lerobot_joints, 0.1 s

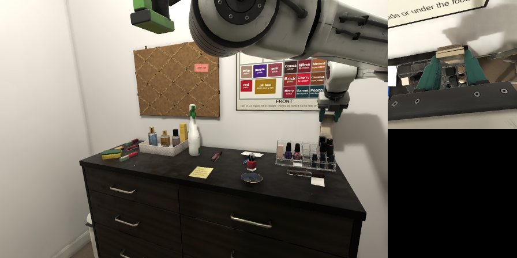R joints 60 78 -83 66 -107 57 5, 995 -244 201, 56 0 -83, 0 -100 0, 42. Torso joints 565. Base. Camera 16 -87 361, 88 43 -22, 43 -90 -5
{"j1.pos": 60.2, "j2.pos": 78.1, "j3.pos": -83.4, "j4.pos": 65.5, "j5.pos": -106.7, "j6.pos": 56.9, "j7.pos": 5.5, "grip.pos": 45, "t1.pos": 565.2, "forward.pos": 0.0, "left.pos": 0.0, "turn_left.pos": 0.0}

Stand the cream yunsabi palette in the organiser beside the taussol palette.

{"j1.pos": 60.1, "j2.pos": 77.3, "j3.pos": -83.8, "j4.pos": 65.1, "j5.pos": -107.2, "j6.pos": 56.0, "j7.pos": 5.2, "grip.pos": 38, "t1.pos": 565.2, "forward.pos": 0.0, "left.pos": 0.0, "turn_left.pos": 0.0}
